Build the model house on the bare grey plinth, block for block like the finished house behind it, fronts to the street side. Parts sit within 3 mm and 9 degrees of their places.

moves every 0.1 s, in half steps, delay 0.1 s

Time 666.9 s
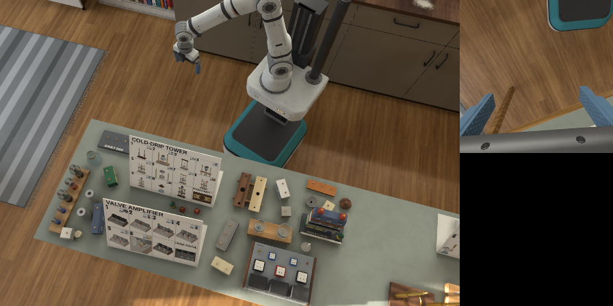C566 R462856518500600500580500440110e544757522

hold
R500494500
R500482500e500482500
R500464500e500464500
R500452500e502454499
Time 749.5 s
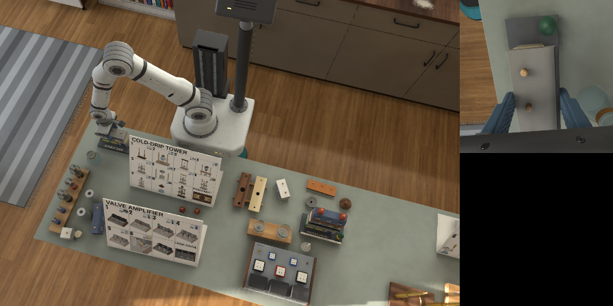C566 R369901452499600500473500404064e410759452

hold
hold
R500498500
hold
hold
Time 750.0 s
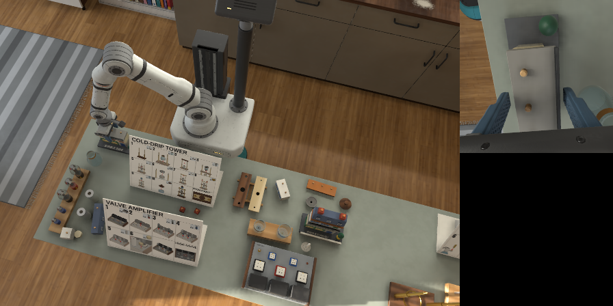C566 R369900452499600500474500404069e410759452

hold
R500478498
R498454492
R487438462500498502500
R474436428
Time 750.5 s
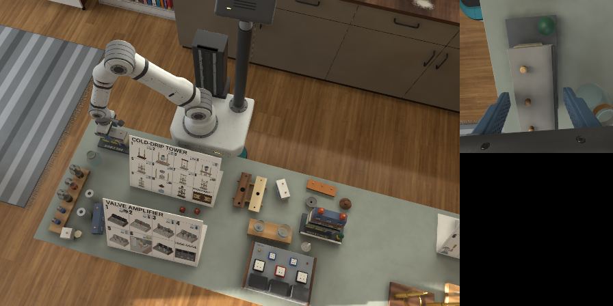C566 R369894450499600500473500404069e416755451

R465452397501498504500
R459470382501496504500
R457486375501494506500
R457496373501496506500
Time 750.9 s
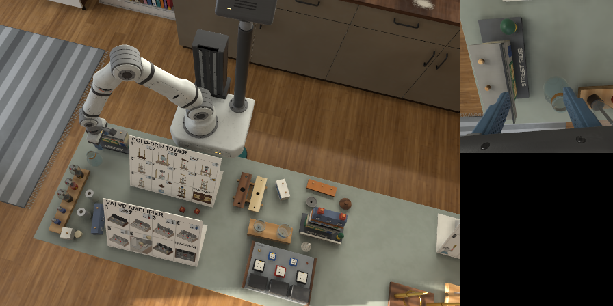C566 R360885425496600501477500403069e418754438

R459500372499496506500
R457504373499494506500
R457508373500494508500
R457510373500494508500
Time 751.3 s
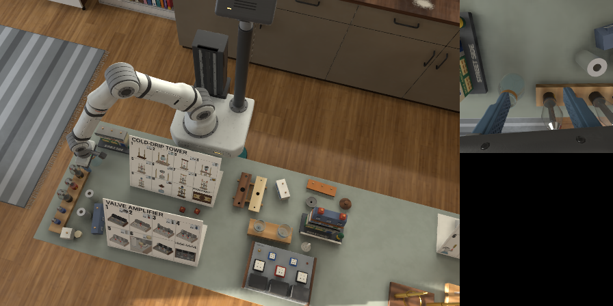C566 R352885401492600502480501402069e415761424

R457512373500494508500
R455514375500494508500
R457518375500494508500
R457520375499496506500
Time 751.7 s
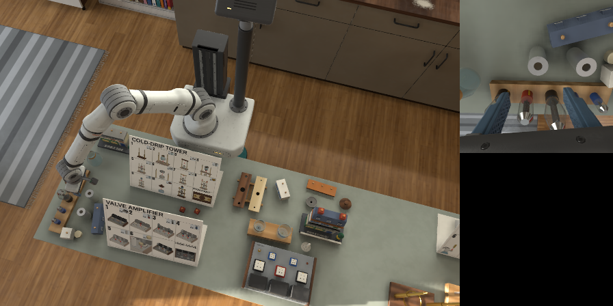C566 R343888374486599503484500401069e411773409

R457526375499496506500
R458534378499496506500
R462546388499496506500
R466556401499496506500
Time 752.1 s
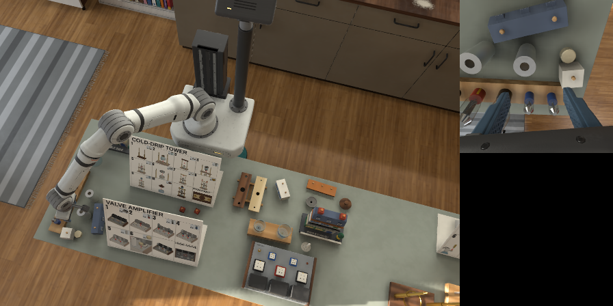C566 R335893347482598503486500401069e407792395

R475558432
R485550464
R493528489
hold
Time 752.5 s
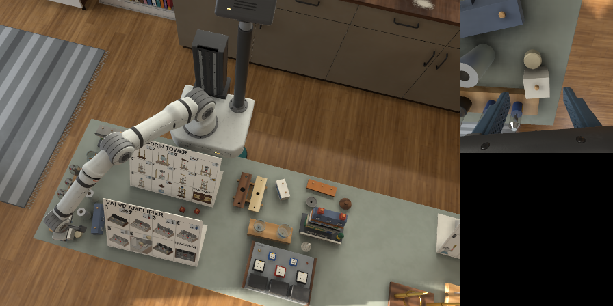C566 R331904334480598503488500401069e404807389

hold
hold
hold
hold
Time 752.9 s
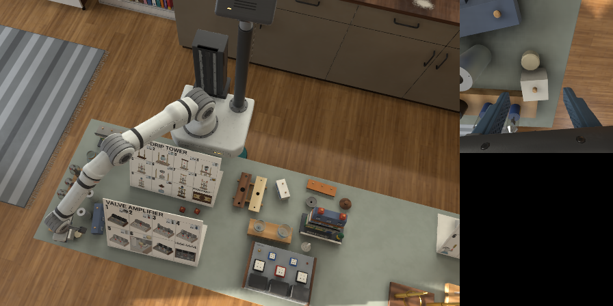C566 R331905334480598502488500401069e404807389

R489508505500500500493
R477516508
R469532508500502500500
R471544507
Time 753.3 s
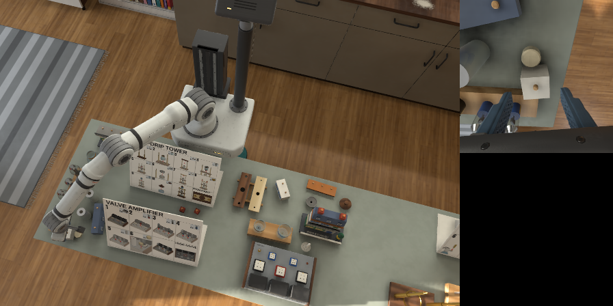C566 R326910335480598503487500401062e402813389

R483548504
R494544501500500502497
R500532500
R502520500500500500460
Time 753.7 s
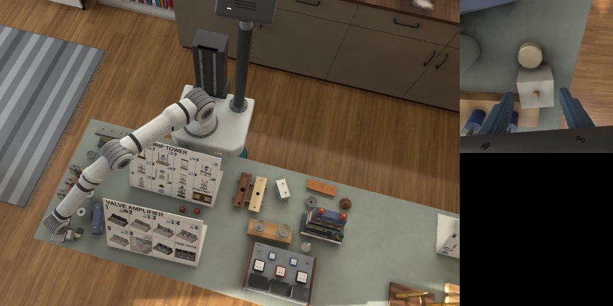C566 R324918336479598503487500401054e400821389

R500510502500500500460
R500506502500500500460
R500502500500500500490
R500502500500500500490
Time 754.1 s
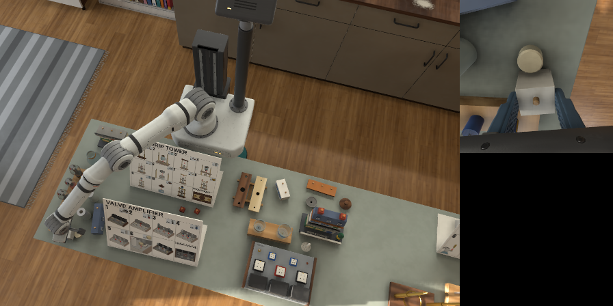C566 R324919336479598503487500401044e400822389

R500502500500500500490
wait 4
R500480500
R501454504500496500500
R503416512500488500500
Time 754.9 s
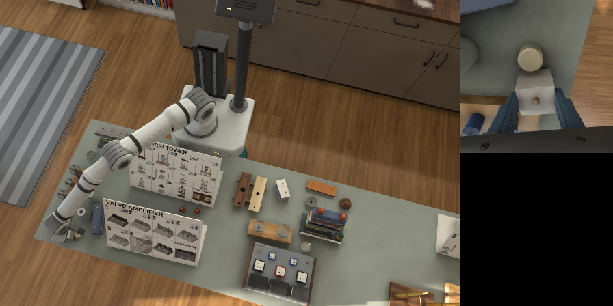C566 R324915336479598503488500401044e400818389

R508392525500480500500
R513384544500474500500
R520392565500470500500
R527406584500466498500
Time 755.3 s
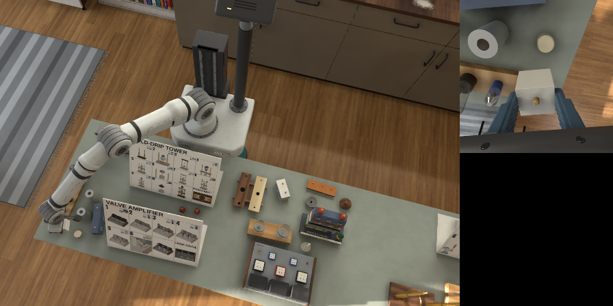C566 R327892345478598498506500400044e404793397

R530420600501462498500
R533436609502458500500
R536448615502458500500
R538460621502456500500
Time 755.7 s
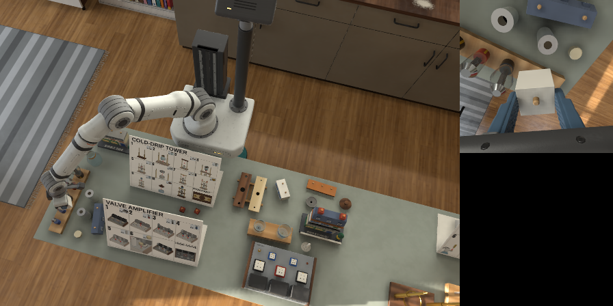C566 R335877370480598492539500408044e411770413

R538468622501454498500
R539476624501454498500
R539482624502456500500
R540486624500456500500
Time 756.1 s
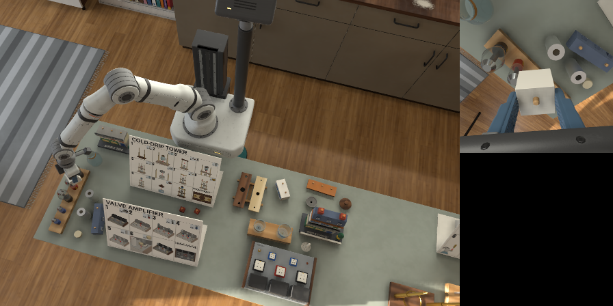C566 R343872397484598486567500426044e418757429

R540488624500456500500
R539492626502458500500
R539496626502458500500
R539502624501462498500
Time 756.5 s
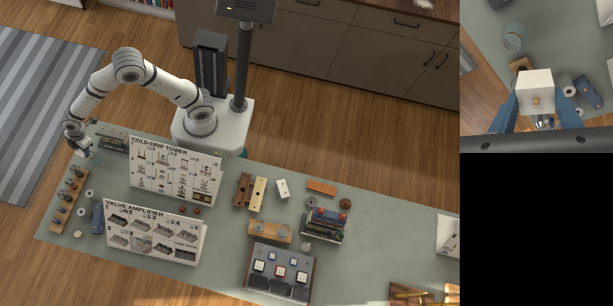C566 R350871420488598482585500448044e423750443

R540510624501466498500
R539524618502468500500
R534536607502472500500
R522544573502482500500
